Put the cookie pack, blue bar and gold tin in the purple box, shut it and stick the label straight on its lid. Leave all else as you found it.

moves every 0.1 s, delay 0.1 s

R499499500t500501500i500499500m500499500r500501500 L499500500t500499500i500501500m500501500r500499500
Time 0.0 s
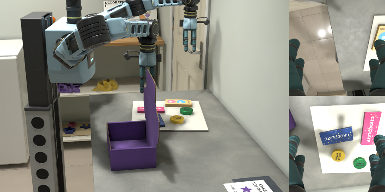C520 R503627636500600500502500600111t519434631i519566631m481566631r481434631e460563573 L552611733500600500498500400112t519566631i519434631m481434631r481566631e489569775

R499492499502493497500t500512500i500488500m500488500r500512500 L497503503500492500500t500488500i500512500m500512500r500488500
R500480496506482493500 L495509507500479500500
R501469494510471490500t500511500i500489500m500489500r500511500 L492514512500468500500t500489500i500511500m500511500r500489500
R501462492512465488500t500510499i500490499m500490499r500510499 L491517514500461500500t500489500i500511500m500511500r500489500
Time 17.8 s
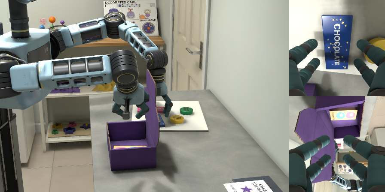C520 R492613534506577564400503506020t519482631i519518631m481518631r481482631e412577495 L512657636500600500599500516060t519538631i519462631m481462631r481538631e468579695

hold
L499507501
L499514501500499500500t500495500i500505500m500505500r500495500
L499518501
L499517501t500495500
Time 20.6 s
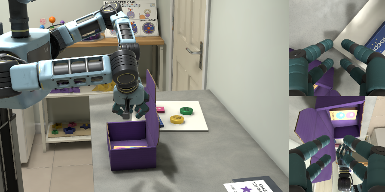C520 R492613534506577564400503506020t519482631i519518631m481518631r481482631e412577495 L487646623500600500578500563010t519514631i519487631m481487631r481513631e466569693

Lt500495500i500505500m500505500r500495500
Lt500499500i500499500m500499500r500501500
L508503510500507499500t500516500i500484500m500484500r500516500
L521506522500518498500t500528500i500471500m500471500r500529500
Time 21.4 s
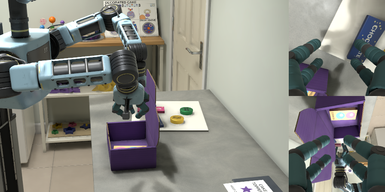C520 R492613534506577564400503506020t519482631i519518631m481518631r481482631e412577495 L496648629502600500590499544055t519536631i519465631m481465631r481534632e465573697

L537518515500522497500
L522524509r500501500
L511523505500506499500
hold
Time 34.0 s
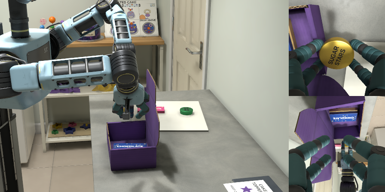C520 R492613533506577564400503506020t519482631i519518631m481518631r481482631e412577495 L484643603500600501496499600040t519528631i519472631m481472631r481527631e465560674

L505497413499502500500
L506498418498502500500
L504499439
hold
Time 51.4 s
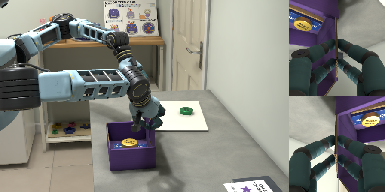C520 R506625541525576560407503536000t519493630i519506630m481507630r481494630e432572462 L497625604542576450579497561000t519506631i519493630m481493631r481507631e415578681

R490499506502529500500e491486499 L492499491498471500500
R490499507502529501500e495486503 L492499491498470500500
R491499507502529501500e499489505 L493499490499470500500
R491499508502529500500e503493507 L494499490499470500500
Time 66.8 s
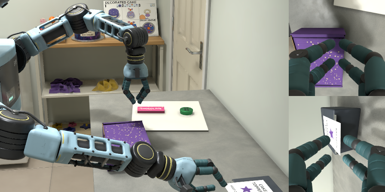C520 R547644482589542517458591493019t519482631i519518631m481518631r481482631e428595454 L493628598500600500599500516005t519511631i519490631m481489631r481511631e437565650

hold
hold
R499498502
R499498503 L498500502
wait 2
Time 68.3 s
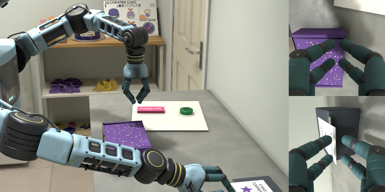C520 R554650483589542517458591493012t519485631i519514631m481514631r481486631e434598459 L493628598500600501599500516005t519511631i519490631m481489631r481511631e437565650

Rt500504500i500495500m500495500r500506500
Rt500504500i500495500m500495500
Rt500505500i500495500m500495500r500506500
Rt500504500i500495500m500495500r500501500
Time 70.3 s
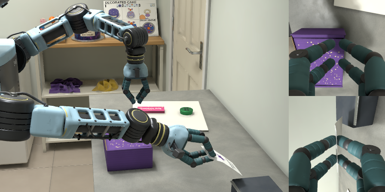C520 R541629501589543516458590493000t519494630i519505630m481506630r481494631e429586455 L493628598500600500599500516005t519511631i519490631m481489631r481511631e437565650

R443497563e500503500
R443497563
R442498563
R442498563500500500500
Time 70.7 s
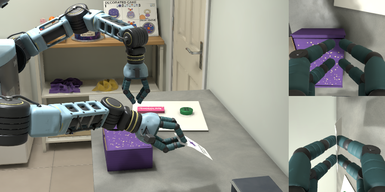C520 R524629520589542516458591493000t519494630i519505630m481506630r481494631e427587453 L493628598500600500599500516005t519511631i519490631m481489631r481511631e437565650

R442499564e524499523
R442499564e529497529
R442499564
R442499563500500500500
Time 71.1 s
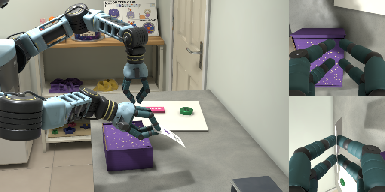C520 R507628539589542515458591493000t519494630i519505630m481506630r481494631e433587459 L493628598500600500599500516005t519511631i519490631m481489631r481511631e437565650

R442499563
R441500563e537503561
R441499564e534496573
R450499553e526490566
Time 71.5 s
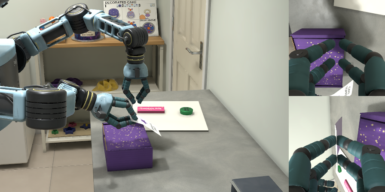C520 R489628558589542515458591493000t519494630i519505630m481506630r481494631e444588473 L493628598500600501599500516005t519511631i519490631m481489631r481511631e437565650

R467499535500500500500e515489547
hold
hold
hold
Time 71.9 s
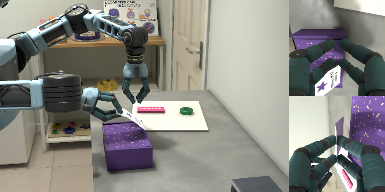C520 R479628569589542515458591493000t519494630i519505630m481506630r481494631e450585490 L493628598500600500599500516005t519511631i519490631m481489631r481511631e437565650

hold
hold
hold
hold
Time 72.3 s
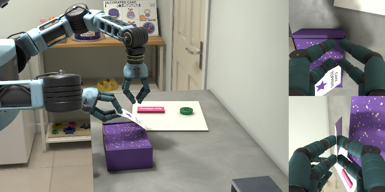C520 R479628569589542515458591493000t519494630i519505630m481506630r481494631e450584491 L493628598500600500599500516005t519511631i519490631m481489631r481511631e437565650

R498500499
hold
hold
R499499499
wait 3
R497507500e501497503 L499502492500500501500
R496514500e501494509 L500504483500500502500
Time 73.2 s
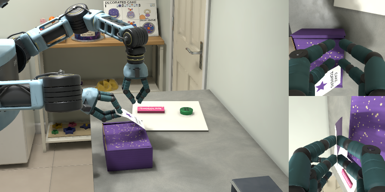C520 R478628569589542515458591493000t519494630i519505630m481506630r481494631e450584490 L493628598500600500599500516005t519511631i519490631m481489631r481511631e437565650

R495518500e501493512 L502507471499500503500
R496518499i500485492m500483490e501494511 L503510462499499504500
R497517499e501496510 L504511455499499504500
R497516499e501497509 L504512452499500505500
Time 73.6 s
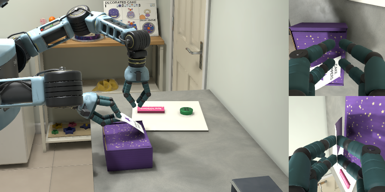C520 R477633569589542515458591493000t519494630i519505630m481505630r481494631e451583493 L494629591497600500599503516005t519511631i519490631m481489631r481511631e440567644

R496516499500501502500e501500508 L503513453499500505500
R495515499499501504500 L502515456499500505500
R493514499499500506500 L501520464
R492513499499500508500 L500525473
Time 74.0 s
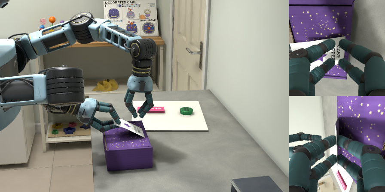C520 R477638569589543514457590493000t519494630i519505630m481505630r481494631e451582496 L495634577491600499598509516005t519511631i519490631m481489631r481511631e445572630

R492513499499500508500 L499529483
R493512499499500508500 L499530491
R495509500 L499525496
L499519499
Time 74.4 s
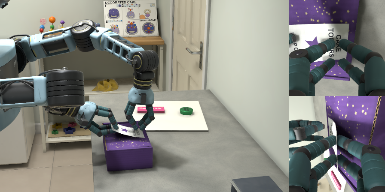C520 R475642568585551514450586492000t519494630i519505630m481505630r481494631e451584495 L496642570490599499598510517005t519511631i519490631m481489631r481511631e446577623

L499511500
hold
hold
hold
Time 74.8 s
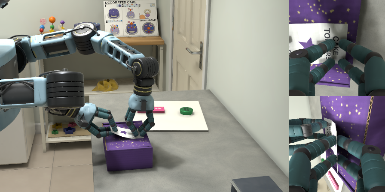C520 R474644568584553514448585492000t519494630i519505630m481505630r481494631e451584495 L496646570490600499598510517004t519510631i519490631m481489631r481510631e447579623

Rt500505498i500492497m500491496r500510496 Lt499501501
Rt500499500i500499500m500501500r500501500 L498502500r500502501
Rt500498500i500502500m500502500r500498500
Rt500496500i500504500m500504500r500496500 Lt500502501
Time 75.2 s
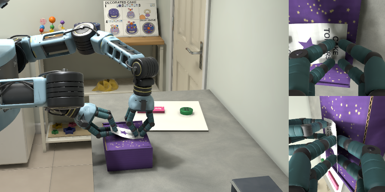C520 R474644568584553514448585492000t519493630i519506631m481506630r481494631e451584495 L496646570490600499598510517004t518509631i519490631m481489631r481509630e447579623

Rt500494500i500507500m500507500r500492500
Rt500494500i500508500m500508500 Lr500503501
Ri500505500m500508500 Lt500503501r500503502
Rm500506500
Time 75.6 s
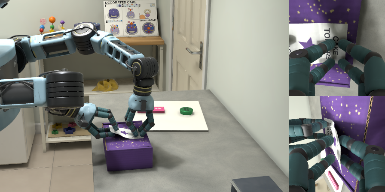C520 R474644568584553514448585492008t519487630i519512631m481512631r481488631e451584495 L496646570490600499598510517004t519509631i519490631m481489631r481509630e447579623

hold
Rt500500501 Lr500504502
R498499500 Lt500503501
R497500500
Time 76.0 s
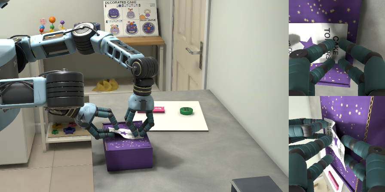C520 R474644568584553514448585492012t519485630i519514631m481517631r481485631e451584495 L496646569490600499598510517004t519510631i519490631m481489631r481509631e447579623

Rm500500501
R497500500m500499501
R497499500 Lr500505502
R497499500m500499500
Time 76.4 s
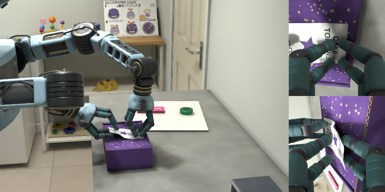C520 R474644568584553514448585492012t519485631i519514631m481517631r481485631e451585495 L496646569490600499598510517004t519510631i519490631m481489631r481510631e447579623

R497499500
Rm500498500 Lt500503501
R497500499i500501500m500498499
R497500499
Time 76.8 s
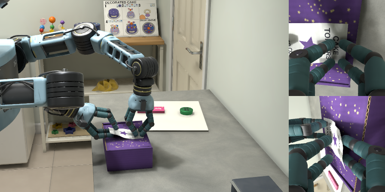C520 R473644568584553514448585492012t519485631i519514631m481516632r481485631e451585495 L496646569490600499598510517005t519510631i519490631m481489631r481510631e447579623

Lr500506502
R497499500 Lt500503502
hold
hold
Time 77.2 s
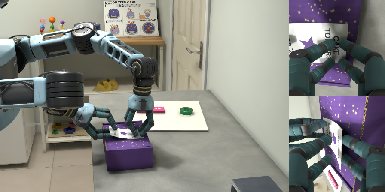C520 R473644568584553514448585492013t519485631i519515631m481514631r481485631e451585495 L495646569490600499598510517005t519511631i519490631m481489631r481510631e447579623

Lt500503501
hold
hold
R496500500
R492500499499500501500
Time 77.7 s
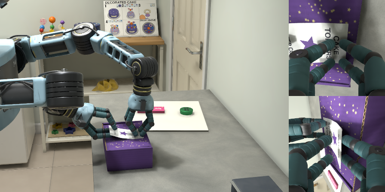C520 R472644568584553514448585492013t519485631i519515631m481514631r481485631e451585495 L495646569490600499598510517005t519511631i519490631m481489631r481511631e447579623

R487499498498500509500
R484499495497500518500
R485498487497500526500
R489498478498499531500e486491456
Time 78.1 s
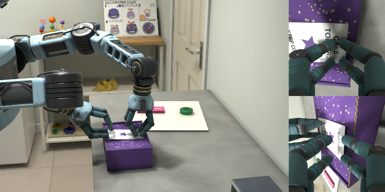C520 R469644567578562512439579490013t519485631i519515631m481514631r481485631e451584494 L496646569490600499598510517005t519511631i519490631m481489631r481511631e447579623

R496498466500498534500 Lt500503500r500504501
R501499458502498535500
R506501455504498533500
R508503456506498530500
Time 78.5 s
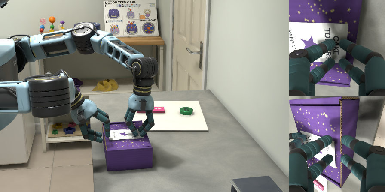C520 R467644557551585512416553488013t519485631i519515631m481514631r481485631e446582478 L496646569490600499598510517005t519511631i519490631m481489631r481511631e447579623

R511507460507498526500 Lt500502501i500501500m500501500r500502501
R512510466507498522500 Lt500497499i500506498m500506498r500495499
R510513476505498515500 Lt500494498i500510496m500511496r500490496
R507513486 Lt500493497i500511495m500512495r500489495
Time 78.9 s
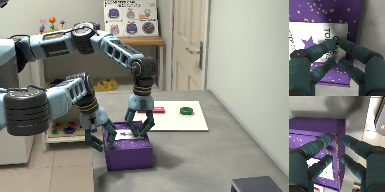C520 R470647545526595519405528489013t518485631i519515631m481514631r481485631e436586462 L496646569490600499598510517002t519510630i519492630m481492630r481509630e447579623

Lt500495498i500506497m500507497r500492497
R501510498 Lt500498499i500502499m500503498r500496498
Lt500499500i500501500m500502499r500497499
Lt500500501i500500501m500501500r500499500
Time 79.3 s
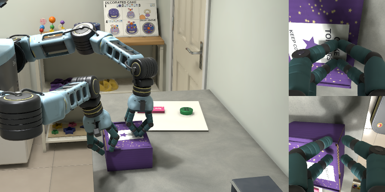C520 R471647543522595521404525488012t517486630i519515631m481514631r481485631e434587459 L495647570490600499598510516000t519508629i519495629m481494630r481507629e447579623

Lm500501500
Lt500501501i500499500m500501500r500500501
R500508499t502498502 Li500499500m500499500r500501500
R501505498t503498502 Li500498500
R501501497 Lm500499500r500502500
R501501496 Lt500502501m500499500r500502501
R500497496t500501500
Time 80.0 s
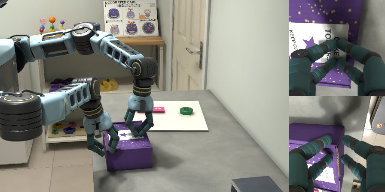C520 R471649542521595521404524488014t519485632i519515631m481514631r481485631e434588459 L495647570490599499598510517000t519507630i519492630m481492630r481507629e447579623

R498501497t499501499 L498500501499500500500
R498505499 Li500499500
R499506500
hold
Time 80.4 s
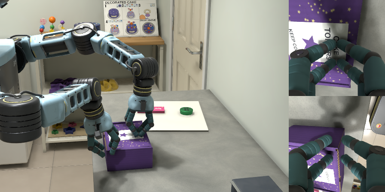C520 R471649541521596521404524488013t519485631i519515631m481514631r481485631e433588458 L495646569490599499598510517000t519508630i519491630m481491630r481508630e447579623

hold
hold
L491502500500500502500
L483503499500500504500
L476503498499500506500
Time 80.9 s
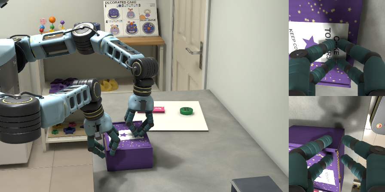C520 R472649541521595521404524488013t519485631i519515631m481514631r481486631e433588458 L495646569490599498598510517002t519508630i519490630m481491630r481508630e447579623

L472503497499500506500m500499500
L471503497499500507500
L470503497499500507500
L470504497499500508500i500502500m500501500e499498507
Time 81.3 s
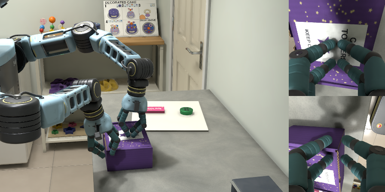C520 R472649541521595521404524488013t519485631i519515631m481514631r481486631e433588458 L488646568485599498597516516003t519509630i519490630m481491630r481508630e447578626

L467506496498500508500i500499501m500499501r500502501
L467506495498500508500
L469504496498500508500
Rr500498501 L471504497498500508500
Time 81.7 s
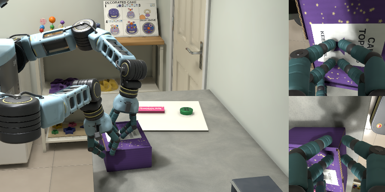C520 R471649541522595521404524488013t519485631i519515631m481514631r481486630e433588458 L479647567478598497596522516002t519509630i519490631m481490631r481509630e446576629

L472504498499500508500r500503501
Rr500498502 L477503507
L485503517t500502501r500504501
L498503519500500500500r500504502
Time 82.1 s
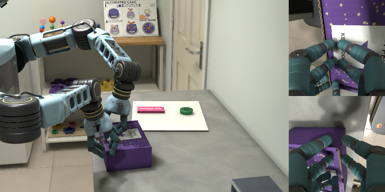C520 R472649541521595521404524488013t519485631i519515631m481514631r481486630e433588458 L471647566471596495594529516002t519508630i519490631m481490631r481508630e446577631

Rr500497502 L511502516500500497500t500503502r500505502
L521502511501500495500t500504502
L527501508501500494500t500505502r500506503
L528502507501500494500t500506502r500507503
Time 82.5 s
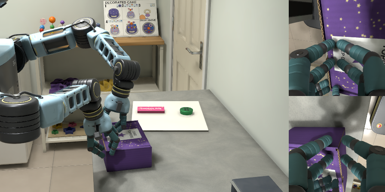C520 R471649541522595521404524488013t519485631i519515631m481514631r481486631e433588458 L472647570473596495595528516001t518507630i519490631m481490631r481508630e446576635

Rr500498501 L529502506501500494500t500507502
L529502506501500493500t500507502r500508503
L529502506501500493500t500508503r500509503
L529502506501500493500
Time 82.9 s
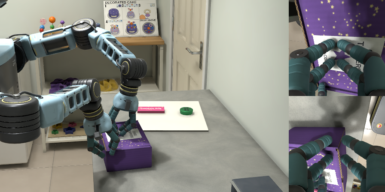C520 R471649541522595521404524488013t519485631i519515631m481514631r481485632e433588458 L481647572478598497596522516002t518508630i519490631m481490631r481508630e446577632

L529502506501500493500t500508503r500510503
L530502506501500493500
R500502501t500494500i500506500m500506500r500491500 L528501507501500493500t500514502i500494500m500494500r500515503
R500495500t500484500i500516500m500516500r500479499 L521491509t500528500i500482500m500483500r500529501
